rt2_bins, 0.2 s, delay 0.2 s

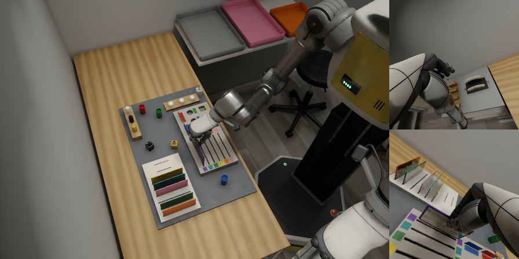R 526 -312 120, 10 -3 -99, 95 -29 10, 0, tips 17 42 134, 18 56 136, 7 48 68, -11 47 60. L 648 224 557, 0 0 -100, -100 0 0, 104, tips 9 10 133, 25 -112 135, 7 -113 135, -11 -113 131. Base. Camera 920 198 1156, -34 -46 -82, -81 59 0

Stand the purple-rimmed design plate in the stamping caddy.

0 128 128 124 128 128 128 255 128 128 128 128 128 128 128 128 128 128 128 128 128 128 128 128 128 128 0 128 128 128 128 128 128 128 128 128 128 128 128 128 128 128
